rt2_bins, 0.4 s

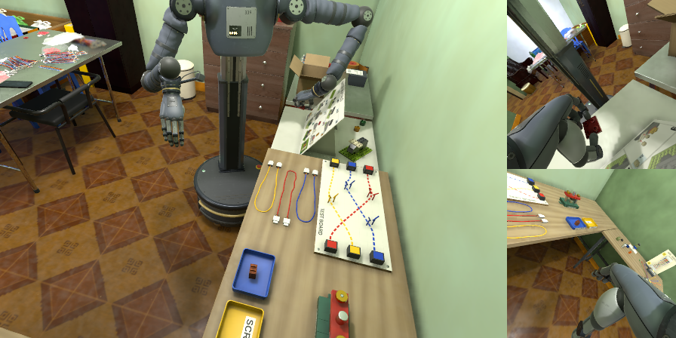R 497 -268 261, 0 0 -100, 100 0 0, 96, tips 15 -12 123, 21 106 124, 4 106 125, -13 107 122, -28 104 102. L 105 346 114, -11 5 -99, 59 81 -3, 16, tips 17 -26 106, 17 -68 107, 7 -45 63, -10 -41 56, -22 -42 51. Base. Camera 1345 -195 845, -72 18 -67, 18 98 7

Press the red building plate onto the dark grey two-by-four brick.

0 128 128 128 128 128 128 0 128 128 128 128 128 128 128 128 128 128 128 128 128 128 128 158 153 183 129 131 203 253 128 128 128 128 128 128 128 128 128 128 127 127 128 128 128 128 128 128
